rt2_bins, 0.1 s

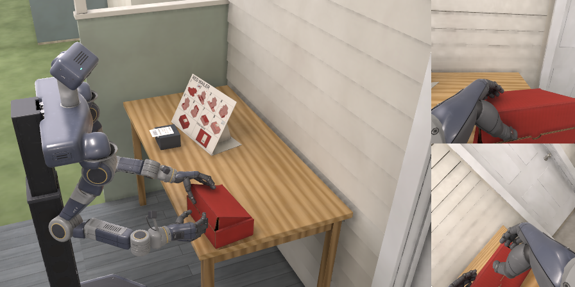R 387 -277 965, 68 73 -8, 74 -68 0, 41, tips 15 19 125, 21 74 126, 4 75 125, -12 75 122, -27 77 109. L 479 -94 904, 41 -59 -70, -91 -27 -31, 85, tips 14 3 125, 21 -97 125, 4 -97 125, -12 -98 121, -26 -97 106. Base. Camera -14 -1538 2085, 30 80 -52, 94 -35 0

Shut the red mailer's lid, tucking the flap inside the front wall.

0 128 128 128 128 128 128 146 128 128 128 128 128 128 128 128 128 128 128 128 128 128 128 126 128 126 141 141 133 36 128 128 128 128 128 128 128 128 128 128 128 128 128 127 128 128 128 128
